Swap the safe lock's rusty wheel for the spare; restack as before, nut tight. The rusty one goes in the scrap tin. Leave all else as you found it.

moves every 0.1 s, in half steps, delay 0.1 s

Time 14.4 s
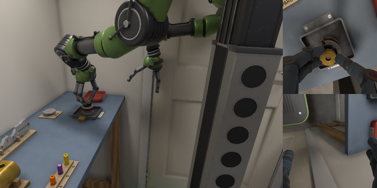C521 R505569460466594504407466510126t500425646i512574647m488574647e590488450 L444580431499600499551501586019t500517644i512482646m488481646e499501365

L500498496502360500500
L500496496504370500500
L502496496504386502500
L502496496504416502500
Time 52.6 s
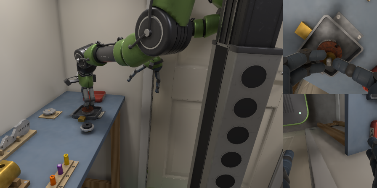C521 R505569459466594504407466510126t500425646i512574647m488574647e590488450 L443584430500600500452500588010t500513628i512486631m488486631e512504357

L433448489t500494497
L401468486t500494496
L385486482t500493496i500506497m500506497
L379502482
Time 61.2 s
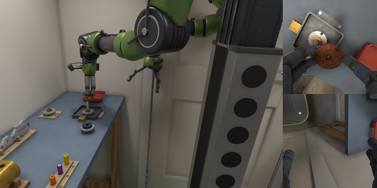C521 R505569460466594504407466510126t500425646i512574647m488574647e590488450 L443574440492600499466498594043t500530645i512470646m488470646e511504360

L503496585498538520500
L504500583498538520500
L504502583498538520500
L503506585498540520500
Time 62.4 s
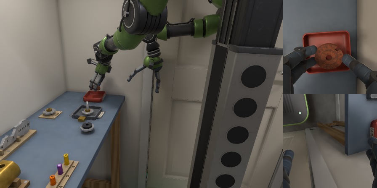C521 R505569460466594504407466510126t500425646i512574647m488574647e590488450 L443579475465593507521500598043t500530645i512470646m488470646e500494385

hold
hold
L502514500
L502528500
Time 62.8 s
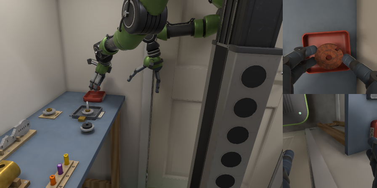C521 R505569460466594504407466510126t500425646i512574647m488574647e590488450 L444579475465593508521500598043t500530645i512470646m488470646e500494385

L502538498
L502540498
L502540498
L502534498
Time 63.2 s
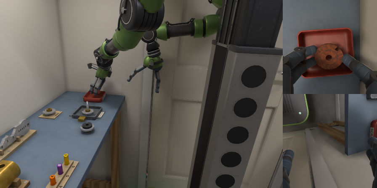C521 R505569460466594504407466510126t500425646i512574647m488574647e590488450 L444587476465593508521500598043t500530645i512470646m488470646e498491389

L502524498
hold
hold
hold
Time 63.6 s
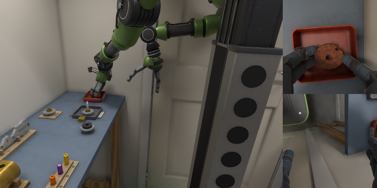C521 R505569460466594504407466510126t500425646i512574647m488574647e590488450 L444590476465593508521500598043t500530645i512470646m488470646e496489392

hold
Lt500494499i500505499m500505499
L500496498t500498500i500502500m500502500
L500494498t500501500i500499500m500499500
L500490498t500502500i500498500m500498500
L502478498t500503500i500496500m500496500
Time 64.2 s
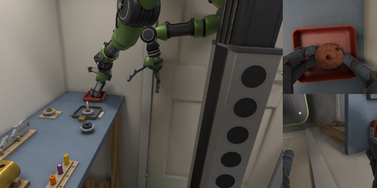C521 R505569460466594504407466510126t500425646i512574647m488574647e590488450 L444590476465593508521500598045t500531645i512469647m488469647e496489392

L499464492500498498500i500497500m500497500
L479458470501488494500t500503500i500498500m500498500
L456462441501478488500
L436472417502468484500
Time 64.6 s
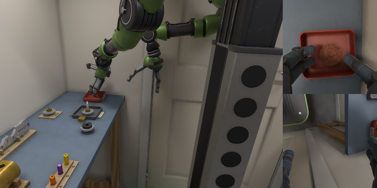C521 R505569460466594504407466510126t500425646i512574647m488574647e590488450 L442584473466594507518499598051t500534645i512466647m488466647e498492388

L427482408502464480500
L423490404502462480500
L423494402502462480500
L423494404502462480500
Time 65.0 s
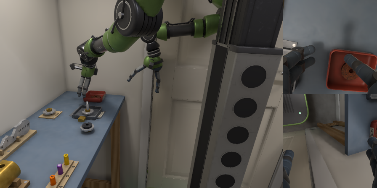C521 R505569460466594504407466510126t500425646i512574647m488574647e590488450 L430582458476597502497497600052t500535645i512466647m488466647e496496379

L425494404502460480500
L423496402502460480500
L423498402502462480500
L425502404502462480500
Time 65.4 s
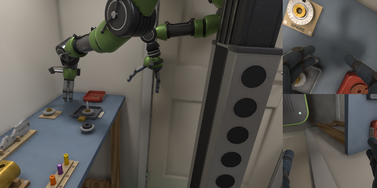C521 R505569460466594504407466510126t500425646i512574647m488574647e590488450 L416581440489599499472498596052t500535645i512466647m488466647e490496373

L429502410502464482500
L441504424501470486500
L455504443501478490500
L475504465501486494500
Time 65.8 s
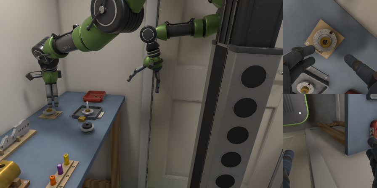C521 R505569460466594504407466510126t500425646i512574647m488574647e590488450 L406582428498600500456500590052t500535645i512466647m488466647e484494371

L490502483
hold
hold
hold
L502510498t500503500i500497500m500497500
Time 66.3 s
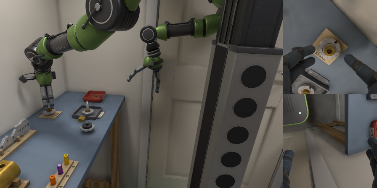C521 R505569460466594504407466510126t500425646i512574647m488574647e590488450 L404582425500600500452500588052t500535645i512466647m488466647e481493370

L502524498
L502532500t500503500m500497500
L502534500
L500532500
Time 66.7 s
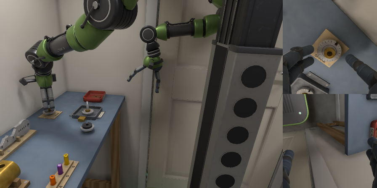C521 R505569460466594504407466510126t500425646i512574647m488574647e590488450 L404586425500600500452500588057t500537645i512464647m488464647e479491371

L502528498
L502518498
hold
hold
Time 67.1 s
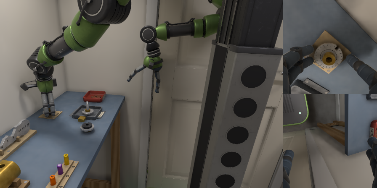C521 R505569460466594504407466510126t500425646i512574647m488574647e590488450 L404591425500600500452500588058t500538645i512463647m488463647e475488374

hold
hold
Lt500492500i500508500m500508500
Lt500488500i500512500m500512500
Lt500488500i500512500m500512500
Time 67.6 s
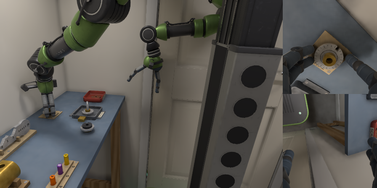C521 R505569460466594504407466510126t500425646i512574647m488574647e590488450 L404591425500600500452500588051t500535645i512466647m488466647e475488374

Lt500499500i500501500m500501500
Lt500497499i500502499m500501499
Lt500493497i500504498m500504498
L502492498
L500478498t500491498i500508499m500507499
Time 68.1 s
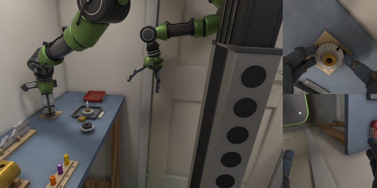C521 R505569460466594504407466510126t500425646i512574647m488574647e590488450 L404591425500600500452500588044t500531645i512470647m488470647e475488374

L510456501
L528432503
L558422506
L586426509
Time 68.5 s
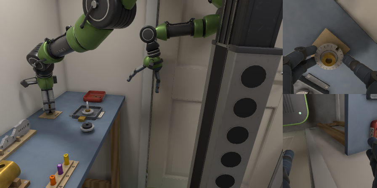C521 R505569460466594504407466510126t500425646i512574647m488574647e590488450 L405585425500600500452500588043t500530645i512470647m488471647e481492371

L609440511
L621456514
L625472517
L623484516
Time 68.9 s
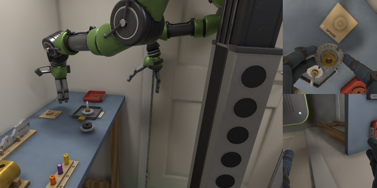C521 R505569460466594504407466510126t500425646i512574647m488574647e590488450 L424574428500600500452500588043t500530645i512470647m488471647e502502362

L609496513
L587506511
L559508508
L532506503
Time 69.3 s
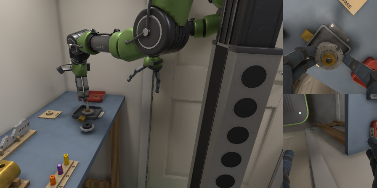C521 R505569460466594504407466510126t500425646i512574647m488574647e590488450 L439574430500600500452500588043t500530645i512470647m488471647e511504357

hold
hold
hold
L502516498
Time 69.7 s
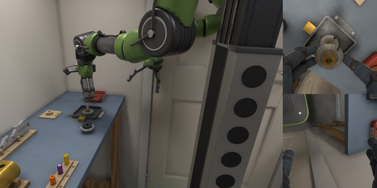C521 R505569460466594504407466510126t500425646i512574647m488574647e590488450 L443574430500600500452500588043t500530645i512470647m488471647e513505356

L502534498
L502544498
L500542500
L500540500
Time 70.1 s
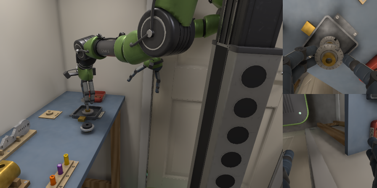C521 R505569460466594504407466510126t500425646i512574647m488574647e590488450 L444579430500600500452501588043t500530645i512470647m488471647e512505356

L500540498
L502540498
L502536498
L502524500
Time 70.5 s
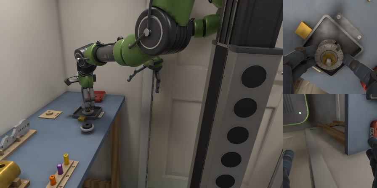C521 R505569460466594504407466510126t500425646i512574647m488574647e590488450 L443586430500600500452500588043t500530645i512470647m488471647e511504358

hold
hold
hold
Lt500494499i500506498m500505499
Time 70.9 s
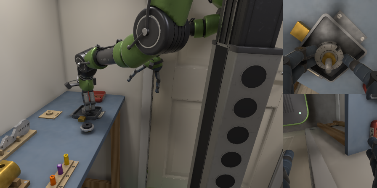C521 R505569460466594504407466510126t500425646i512574647m488574647e590488450 L443589431500600500452500588043t500530645i512470647m488471647e510504359

L500498498t500498500i500502500m500502500
L500496498t500501500i500499500m500499500
L500492498t500502500i500498500m500498500
L502478498t500503500i500497500m500496500
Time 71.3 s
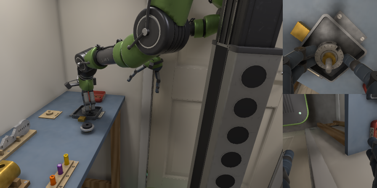C521 R505569460466594504407466510126t500425646i512574647m488574647e590488450 L443589430500600500452500588046t500532645i512469647m488469647e510504358

L502460498t500504500i500496500m500495500
L502440498t500505500i500495500m500495500
L503430494m500496500
L509432471t500503500
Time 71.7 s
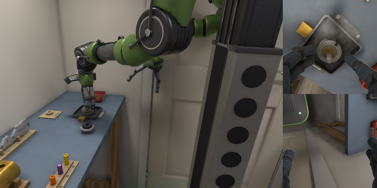C521 R505569460466594504407466510126t500425646i512574647m488574647e590488450 L443582430500600500452500588054t500536645i512465647m488465647e512504357

L516444441500502500500
L523464414
L527482396
L527498390
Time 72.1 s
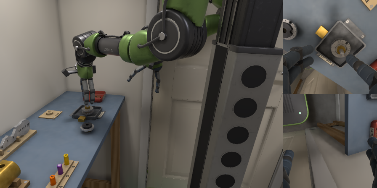C521 R505569460466594504407466510126t500425646i512574647m488574647e590488450 L446573421500600500452500588058t500538645i512463647m488463647e518506351

L527510390
L526526398
L525538408
L519544434
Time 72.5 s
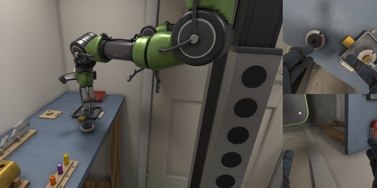C521 R505569459466594504407466510126t500425646i512574647m488574647e590488450 L450576403500600500453500588058t500538645i512463647m488463647e529505342

L510542459
L504530480
hold
hold
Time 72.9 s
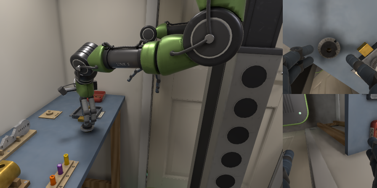C521 R505569459466594504407466510126t500425646i512574647m488574647e590488450 L452582396500600500453500588058t500538645i512463647m488463647e534505340

hold
hold
L502512500
L500524500
L500534500
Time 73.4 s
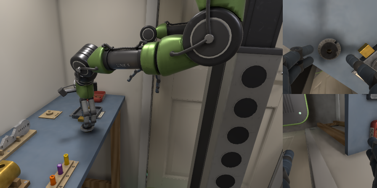C521 R505569459466594504407466510126t500425646i512574647m488574647e590488450 L452583396500600500453500588058t500538645i512463647m488463647e534505340

L500534500
L500532500
L502528500
L502520500
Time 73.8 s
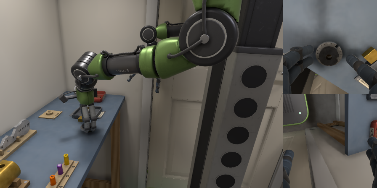C521 R505569459466594504407466510126t500425646i512574647m488574647e590488450 L452589396500600500453500588058t500538645i512463647m488463647e532505341

hold
hold
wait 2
Lt500492501i500509500m500509500
Lt500488501i500512500m500512500
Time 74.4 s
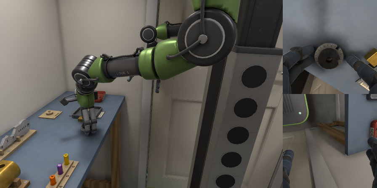C521 R505569459466594504407466510126t500425646i512574647m488574647e590488450 L452591396500600500453500588058t500538645i512463647m488463647e532505342

Lt500488500i500512500m500512500
Lt500498499i500502499m500502499
Lt500496498i500503499m500502499
Lt500492497i500506498m500504498
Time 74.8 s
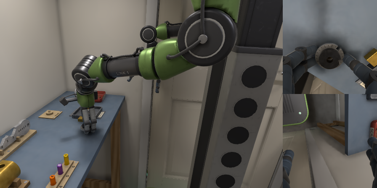C521 R505569459466594504407466510126t500425646i512574647m488574647e590488450 L452591396500600500453500588044t500531646i512470647m488471647e532505341

L500492500
L500478500t500491498i500508498m500507498
L497458508
L494434521m500507499
